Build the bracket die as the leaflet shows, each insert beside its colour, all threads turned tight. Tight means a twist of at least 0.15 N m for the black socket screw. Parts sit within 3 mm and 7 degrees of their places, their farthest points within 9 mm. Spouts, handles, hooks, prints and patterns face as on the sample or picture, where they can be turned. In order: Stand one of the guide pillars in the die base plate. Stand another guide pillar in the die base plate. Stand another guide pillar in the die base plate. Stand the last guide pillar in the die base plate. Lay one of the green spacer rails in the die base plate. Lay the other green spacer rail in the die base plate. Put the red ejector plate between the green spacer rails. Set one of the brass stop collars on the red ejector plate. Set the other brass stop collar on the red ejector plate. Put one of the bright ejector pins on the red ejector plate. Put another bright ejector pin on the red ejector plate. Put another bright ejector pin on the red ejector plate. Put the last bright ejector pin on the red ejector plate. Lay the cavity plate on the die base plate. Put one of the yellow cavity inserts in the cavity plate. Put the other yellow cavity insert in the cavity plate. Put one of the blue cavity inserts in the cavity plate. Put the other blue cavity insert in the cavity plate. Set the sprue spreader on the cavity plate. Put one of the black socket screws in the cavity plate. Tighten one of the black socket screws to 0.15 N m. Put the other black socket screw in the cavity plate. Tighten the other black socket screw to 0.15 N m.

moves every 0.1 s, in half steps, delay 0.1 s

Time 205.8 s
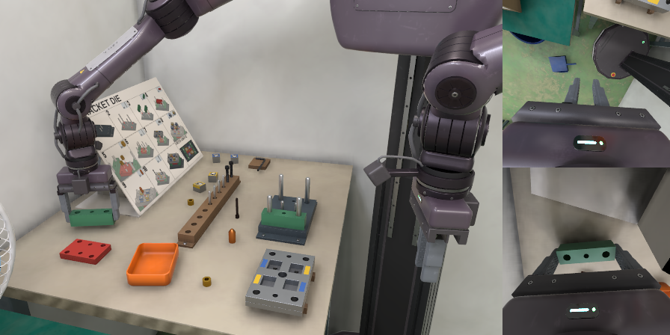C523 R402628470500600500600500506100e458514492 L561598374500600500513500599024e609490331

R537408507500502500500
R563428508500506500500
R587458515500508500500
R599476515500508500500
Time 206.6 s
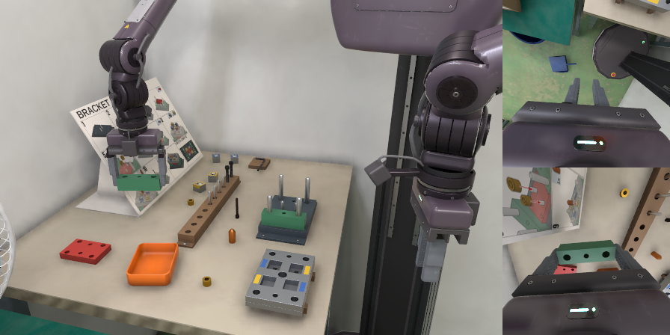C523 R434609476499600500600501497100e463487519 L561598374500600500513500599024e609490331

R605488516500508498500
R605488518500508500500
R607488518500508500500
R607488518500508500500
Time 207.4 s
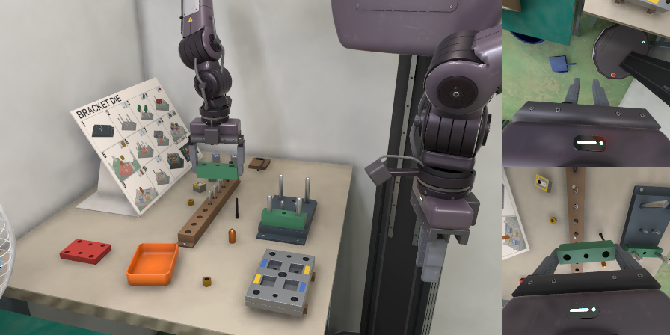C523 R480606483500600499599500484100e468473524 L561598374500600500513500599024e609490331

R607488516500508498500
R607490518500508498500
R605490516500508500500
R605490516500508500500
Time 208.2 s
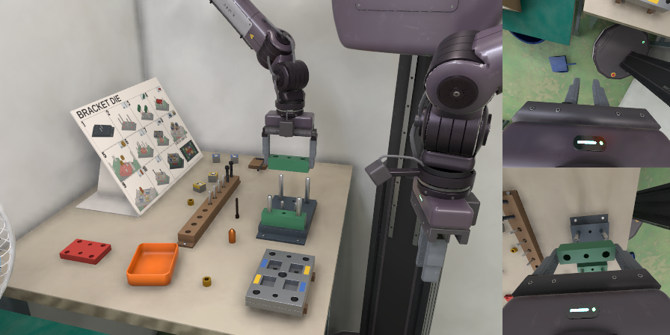C523 R522605491501600499596499472100e466487522 L561598374500600500513500599024e609490331

R512512500500500500500
hold
R502496498
hold
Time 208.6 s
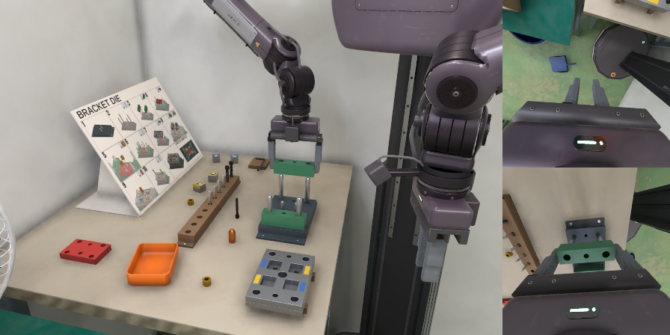C523 R524608491500600500596500472100e467493522 L561598374500600500513500599024e609490331

hold
R502498500
R502500502498498502500
R502500500
R502500502
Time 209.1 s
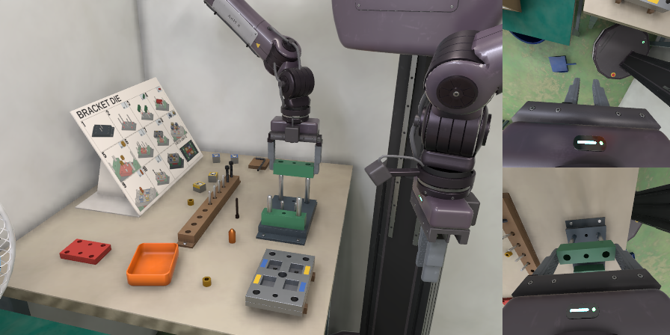C523 R524609491500600499596500473100e467494522 L561598374500600500513500599024e609490331

R502502500
R502502500
R502502500
R502504500
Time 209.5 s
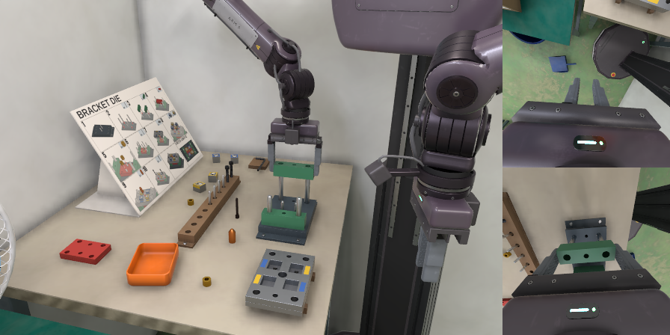C523 R524610491500600499596500473100e467495522 L561598374500600500513500599024e609490331

hold
hold
R504490501
R504482501
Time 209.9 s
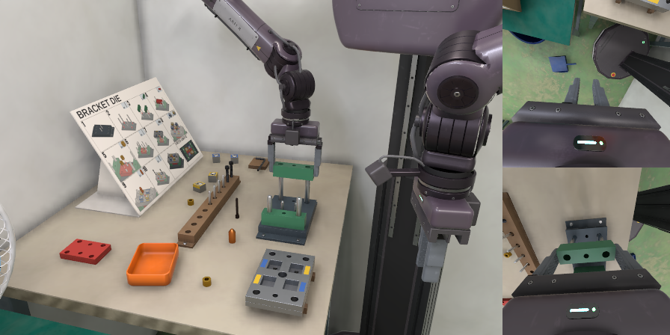C523 R524610491499600499596501473100e467495522 L561598374500600500513500599024e609490331

R502484500
R502490500
hold
hold
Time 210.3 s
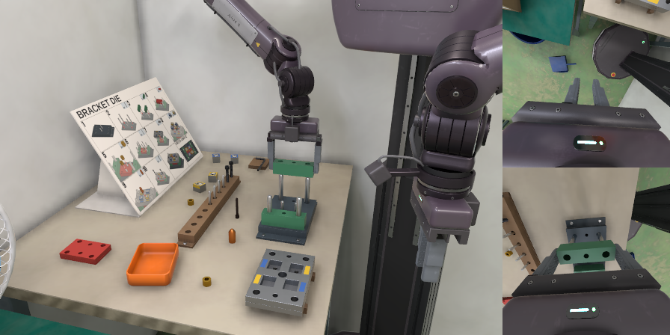C523 R523608491500600499596500473100e467493522 L561598374500600500513500599024e609490331

R504498501
R506500501502500500500
R504502501
R502504498
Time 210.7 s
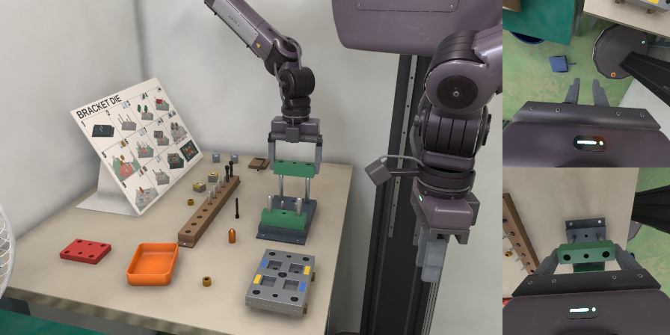C523 R524609491500600500596500473100e467494522 L561598374500600500513500599024e609490331

R502506500
R504506501
hold
R504500501
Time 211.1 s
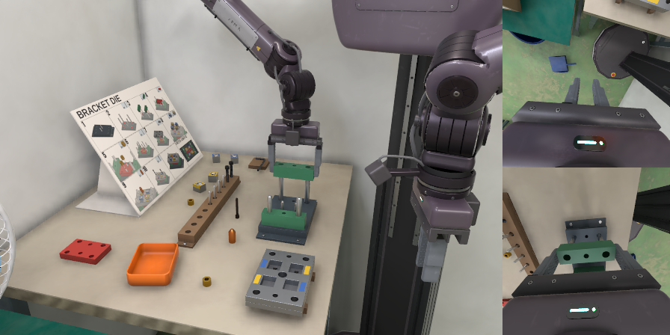C523 R524610491499600500596501473100e467496522 L561598374500600500513500599024e609490331

R504500501498500498500
hold
hold
R504492501
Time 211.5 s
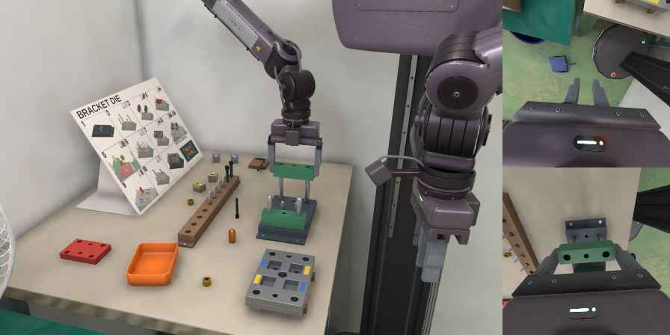C523 R524610491499600500596501473100e467496522 L561598374500600500513500599024e609490331

R504484501
R504484501
hold
hold
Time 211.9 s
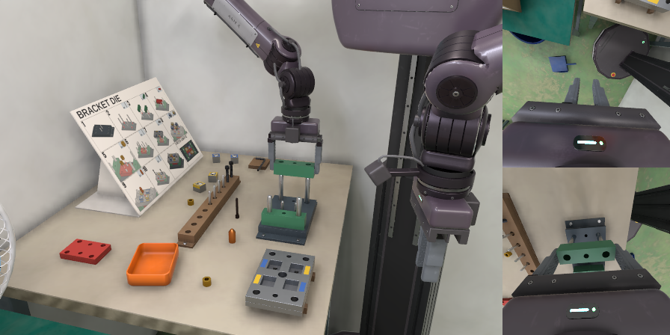C523 R524609491500600499596500473100e467494522 L561598374500600500513500599024e609490331

hold
R505494511
R507490521
R509488523
R509490521
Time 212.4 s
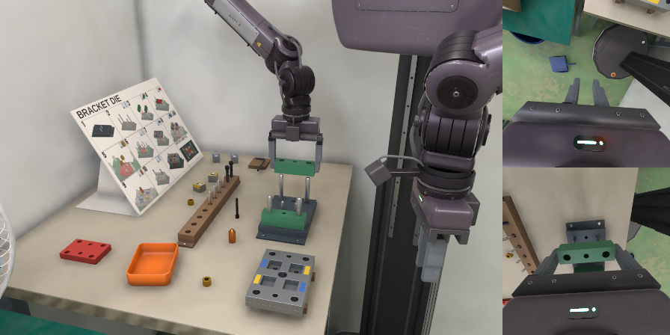C523 R524608493500600499596500473100e467493523 L561598374500600500513500599024e609490331

R506492513
hold
hold
hold
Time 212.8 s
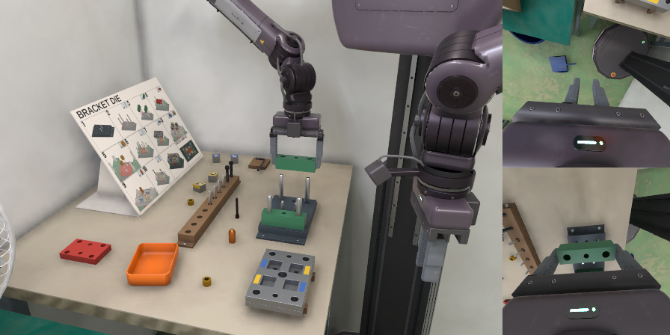C523 R525607496500600499596500473100e467493523 L561598374500600500513500599024e609490331

R501498492500502500500
R500502484502504500500
R499502480502504498500
R496502481502504498500
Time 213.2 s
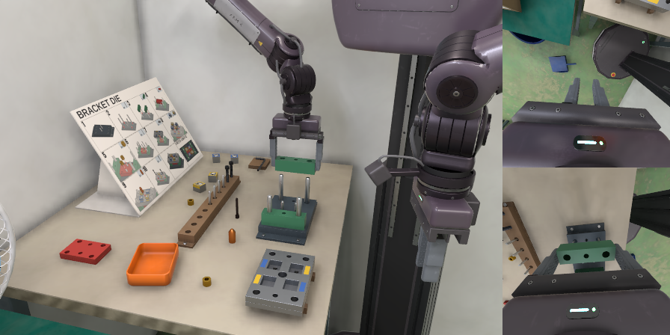C523 R525608494500600500596500471100e467493523 L561598374500600500513500599024e609490331

R497498490
hold
hold
hold
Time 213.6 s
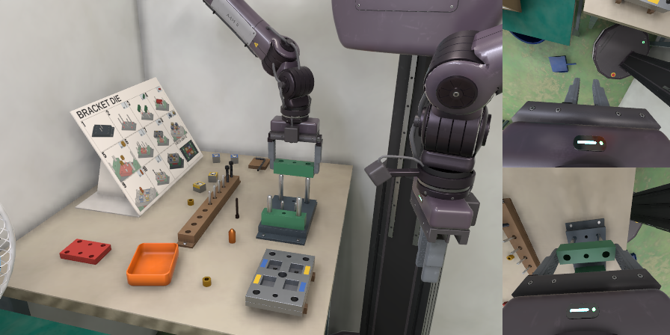C523 R524608491501600501595499470100e467493522 L561598374500600500513500599024e609490331

hold
R504500501
R504502501
R502504500
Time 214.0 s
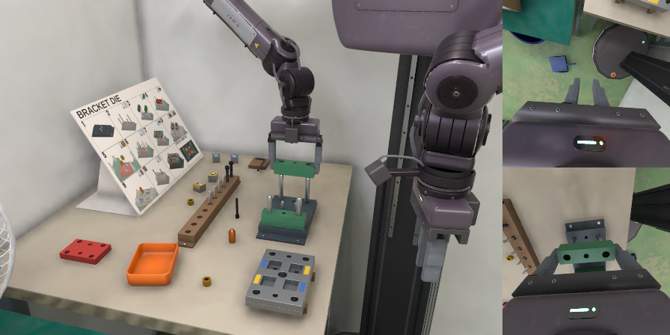C523 R524609492501600501595499470100e467493522 L561598374500600500513500599024e609490331

R502504500
R504504501
R504504501
R502502500
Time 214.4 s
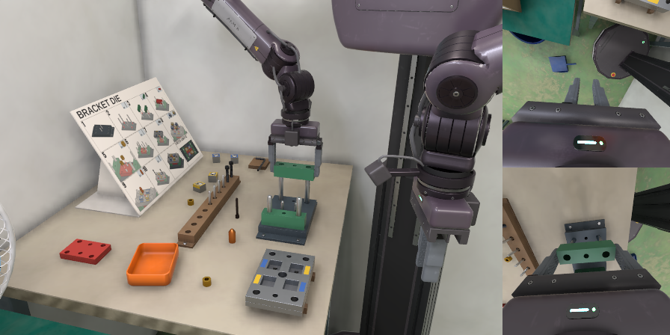C523 R524611491501600501595499470100e467495522 L561598374500600500513500599024e609490331

hold
hold
hold
R504504501
R504512501
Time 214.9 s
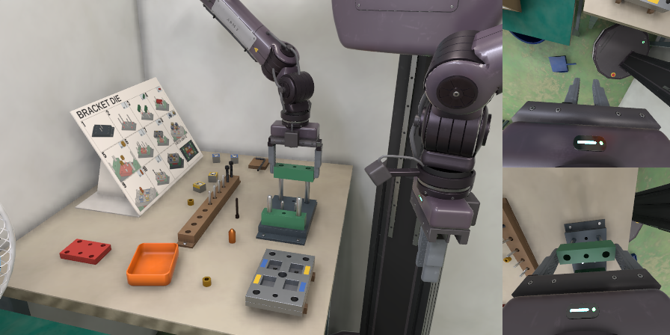C523 R524611491501600501595499470100e467495522 L561598374500600500513500599024e609490331

R502516500500498500500
R502516500500496500500
R502516500500494500500e497516490
R502518498
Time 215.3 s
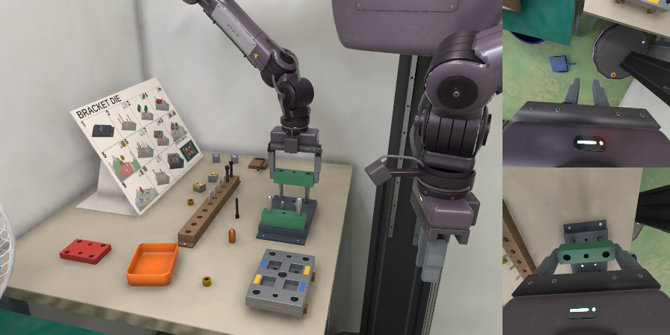C523 R524616491501600501596499471100e467499521 L561598374500600500513500599024e609490331

R502520500
R504520499500498500500
R502520500
R502520500500500500500
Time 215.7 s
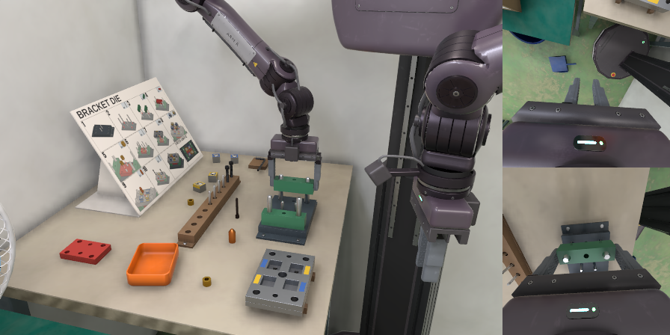C523 R524621491501600501596499473100e467503519 L561598374500600500513500599024e609490331

R504520502
R504518502500502500500
R504514502
R502510502
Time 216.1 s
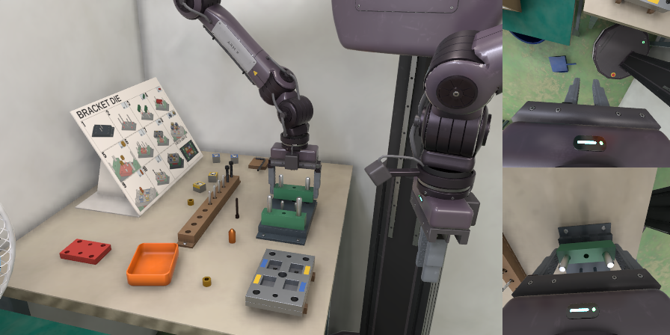C523 R524626491501600501596499473100e467507518 L561598374500600500513500599024e609490331

R504504502
hold
hold
R504500502500500500510
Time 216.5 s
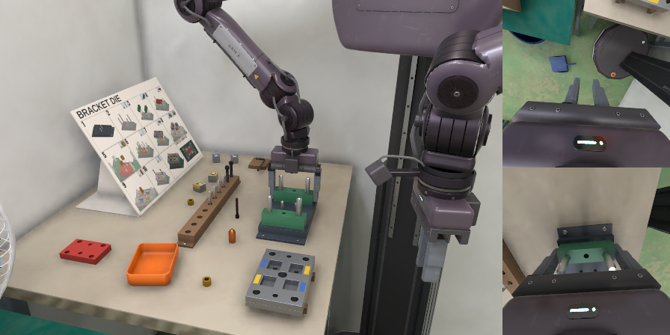C523 R524628491500600501596500473100e468509518 L561598374500600500513500599024e609490331

R504500501
R504498501
hold
hold
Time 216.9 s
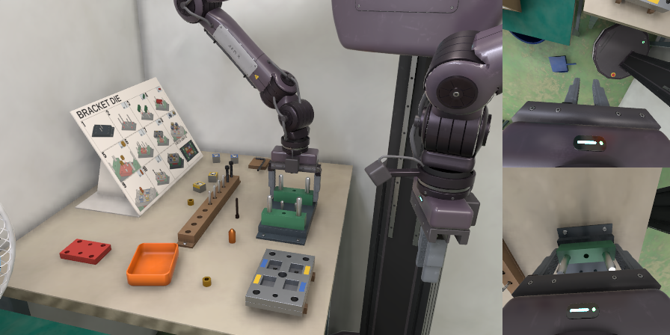C523 R524628491500600501596500473100e468509518 L561598374500600500513500599024e609490331

R502494500
R500480500
R500462500
R498434498
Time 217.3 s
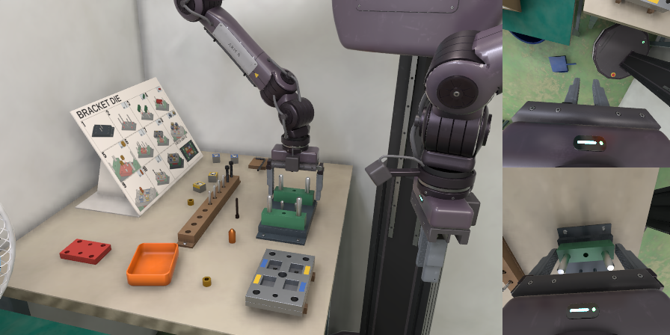C523 R524626491500600501596500473110e468507518 L561598374500600500513500599024e609490331

R493414495500502500470
R470426486500512500500
R445452477500524500500
R423480468500532500500
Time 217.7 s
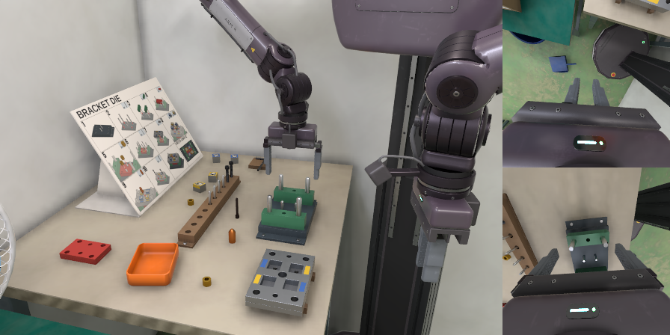C523 R521610490501600501595500469110e466492522 L561598374500600500513500599024e609490331

R410502464500536500500
R402512463500538500500
R402512463502538500500
R404512463502538500500
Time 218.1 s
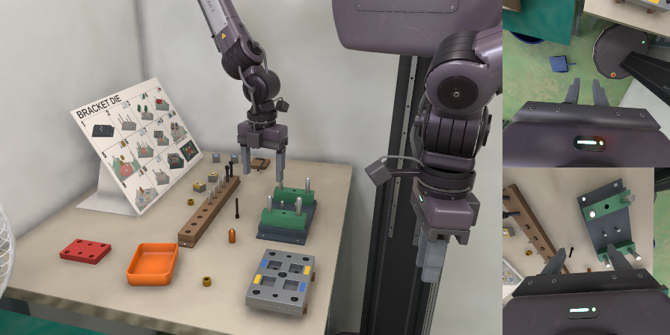C523 R501609481501600500583499445080e466482522 L561598374500600500513500599024e609490331

R404512461500538500500
R404512461500538500500
R404512459502538502500
R406512460502538502500
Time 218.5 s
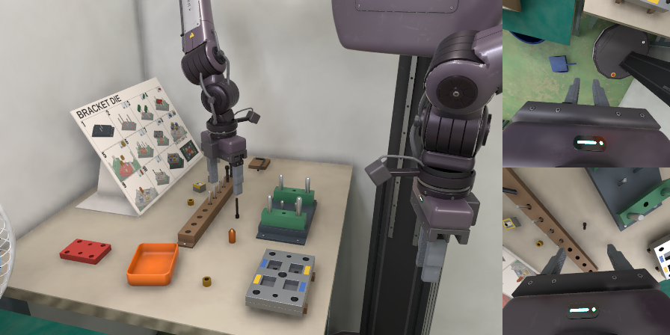C523 R479612473501600500564499423080e465485521 L561598374500600500513500599024e609490331

R406512462500538500500
R404512461500538500500
R404510459500538502500
R404510459500538502500
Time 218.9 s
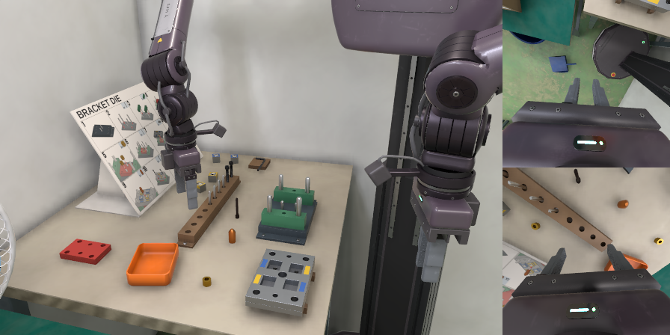C523 R457615463501600500539500408080e462492516 L561598374500600500513500599024e609490331

R404512459500536502500
R404512459502536502500e483544447
R404510461502538500500e482542439
R404510459500538502500e484542433
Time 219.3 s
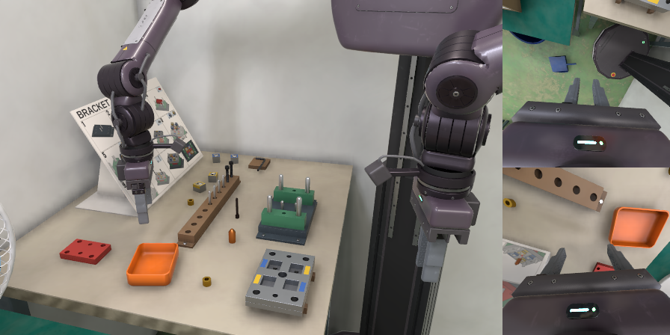C523 R436618454501600500511500401080e459501507 L561598374500600500513500599024e609490331

R406512462500538502500
R412516464502536502500
R423520470502534502500
R450524481500520502500
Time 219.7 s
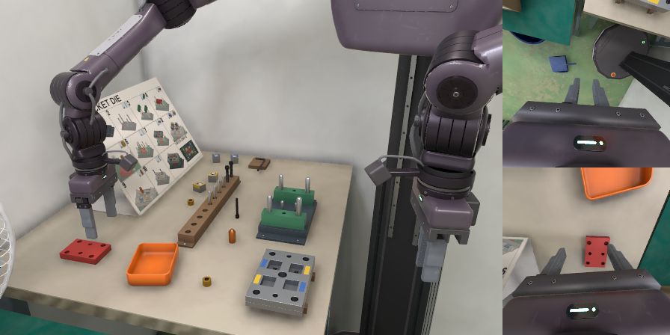C523 R414621445501600500482500402080e456510491 L561598374500600500513500599024e609490331

R475526493500506502500
R492516499
hold
hold
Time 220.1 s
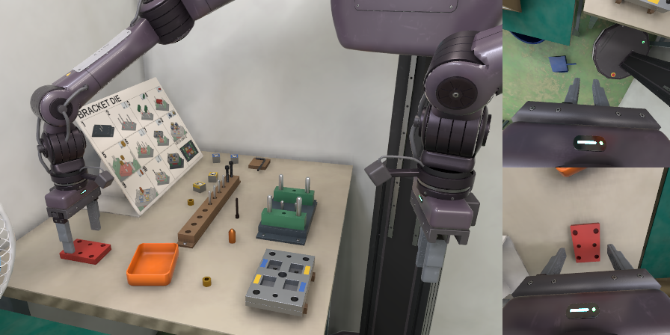C523 R407626442501600500473500404080e457516480 L561598374500600500513500599024e609490331

hold
R504514501
R504528499
R506532497
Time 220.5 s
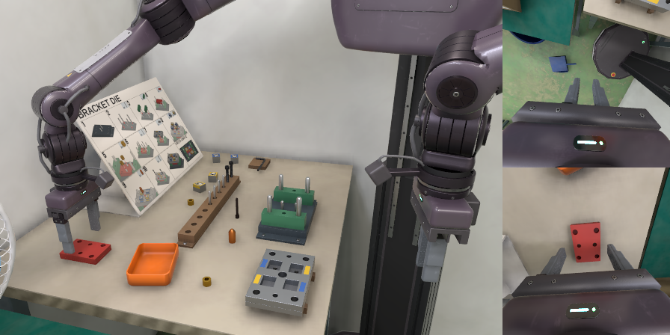C523 R407628442500600500473500404080e457516479 L561598374500600500513500599024e609490331

R504528499500500500460
R504518501500500500460
R504506501500500500460
hold
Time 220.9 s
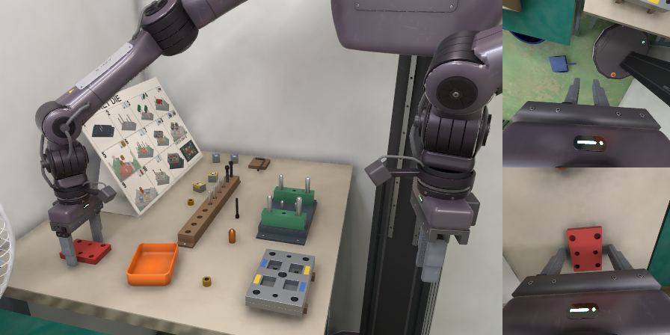C523 R407634442500600500473500404080e459521473 L561598374500600500513500599024e609490331

R504498501500500502460
R504496501500500502460
R504496501500500500490
R504496501500500500490
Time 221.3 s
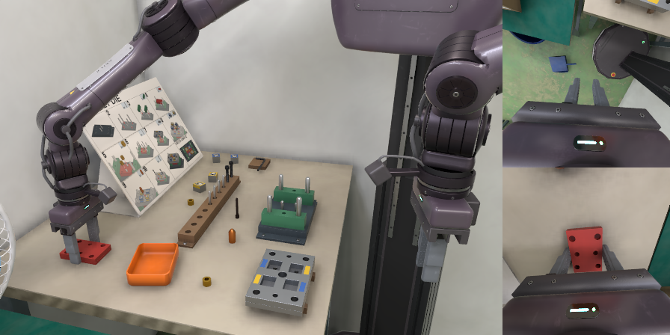C523 R407635442500600500473500404058e459521473 L561598374500600500513500599024e609490331

R504496501500500500490
hold
hold
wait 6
R506480501
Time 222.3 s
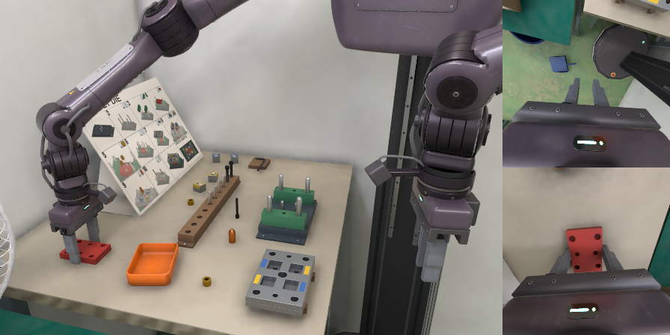C523 R407635442500600500473500404058e459521472 L561598374500600500513500599024e609490331

R506462501
R504436502
R504412502
R502400502
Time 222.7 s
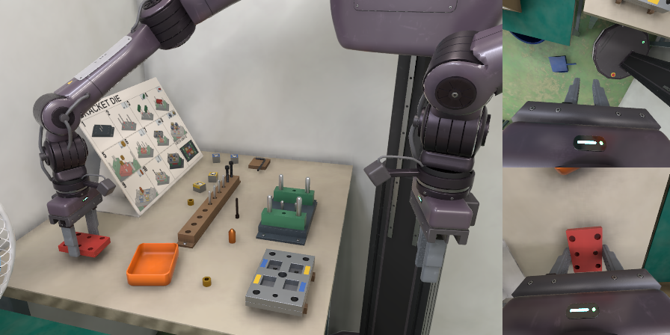C523 R407628442500600500473500404058e457517480 L561598374500600500513500599024e609490331

R504408501
R504430501
R502454500
R502476500
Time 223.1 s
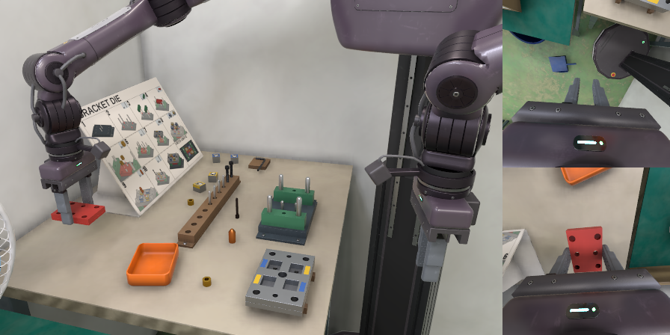C523 R407610442500600500473500404058e455507489 L561598374500600500513500599024e609490331

hold
hold
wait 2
L504498501
R504484501e497490492 L504490501e498490500
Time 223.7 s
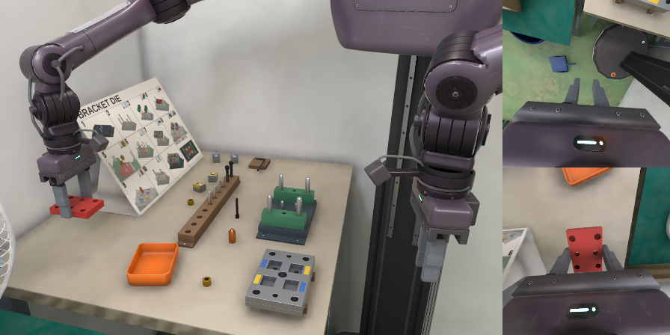C523 R407608442500600500473500404058e454506490 L561598374500600500513500599024e609490331

R504470501e497476492 L502476500e498478500
R502464498e499470492 L504468501e498470500
R504472501e499478492 L504476501e496476499
R504484501e499492490 L504490501
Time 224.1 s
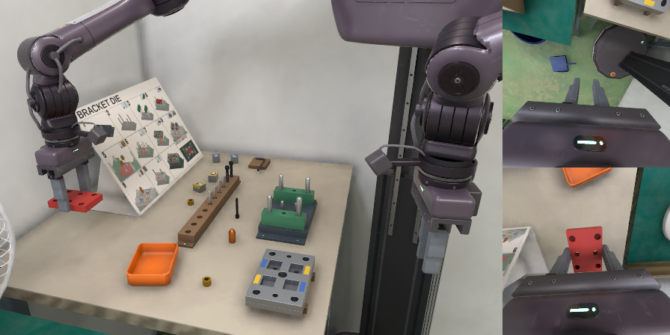C523 R407603442500600500473500404058e454502490 L561593374500600500513500599024e609486331

R504492501
hold
hold
hold
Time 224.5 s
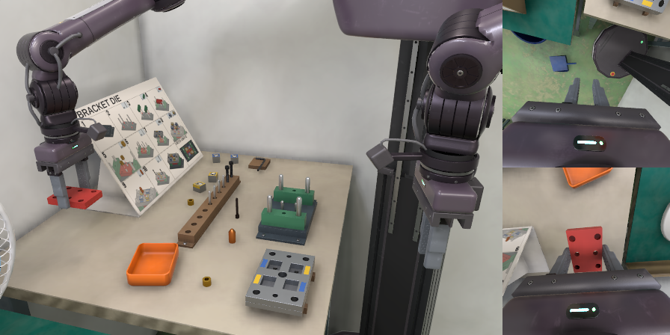C523 R407602442500600500473500404058e454501490 L561592374500600500513500599024e609484331

R512480504
R525468507500504500500
R554470517500520500500
R583480527500536500500 L504498502
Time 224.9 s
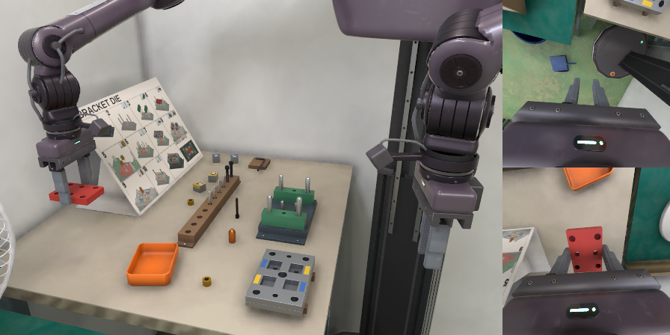C523 R409599442500600500472500404058e454499493 L561592374500600500513500599024e609484331

R601490531500542500500
R605496532500542500500
R607500532500542500500
R607502532500540500500 L502500498
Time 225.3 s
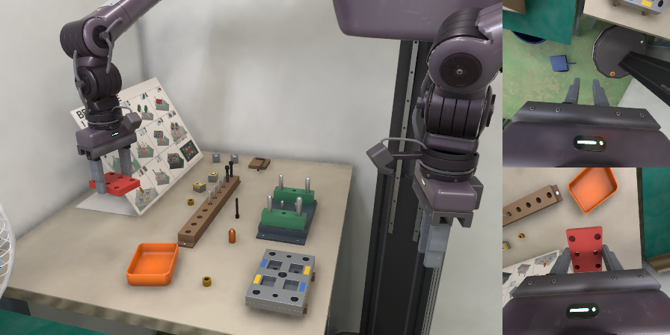C523 R429597449500600500445500417058e458493508 L561592375500600500513500599024e609484331

R607502532500540498500
R607500532500542498500
R605500532502542500500
R605500532502542500500
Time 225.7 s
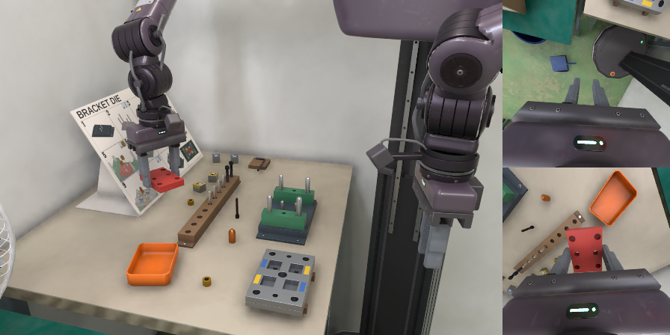C523 R452599456500600500422500438058e462485516 L561592374500600500513500599024e609484331

R605502532500540498500
R607502532498540498500
R607502532500542500500
R605500532500542500500
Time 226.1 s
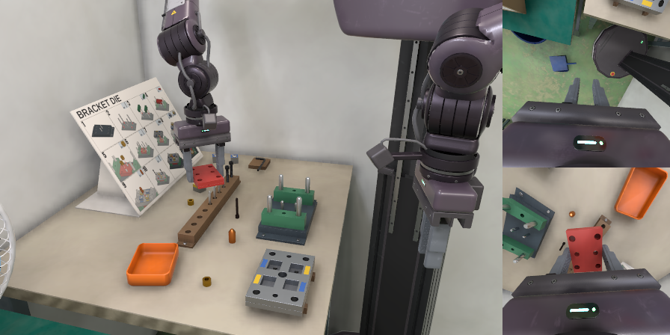C523 R475600463500600500406500465058e464481519 L561592374500600500513500599024e609484331

R605500532500540498500
R605502532500540498500
R607502532500540500500
R603504531500540500500
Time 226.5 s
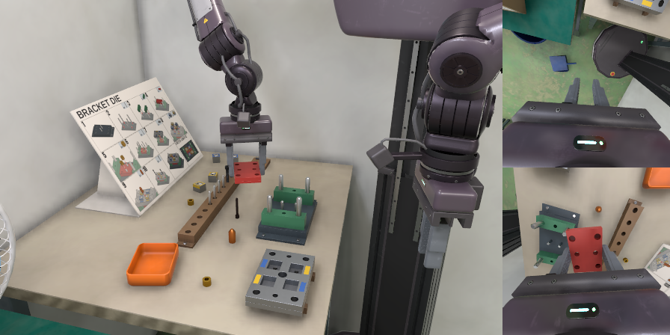C523 R497601470500600500400500497058e464482520 L561592374500600500513500599024e609484331

R593518526500538498500
R576536522500532498500
R549554514500518500500e506566487
R523562507500506500500
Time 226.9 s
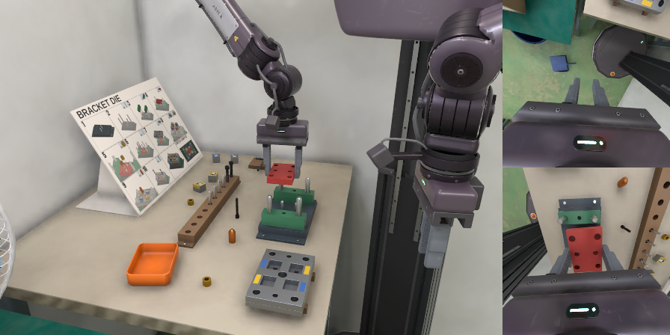C523 R517607476501600500403501525058e465492520 L561592374500600500513500599024e609484331

R508554501
R506538503
R504518502
hold
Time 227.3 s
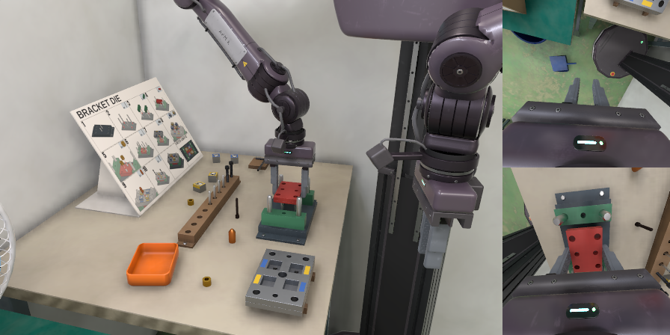C523 R520619477501600500404501528058e467503516 L561592374500600500513500599024e609485331

hold
hold
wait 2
R500498500
R500498500
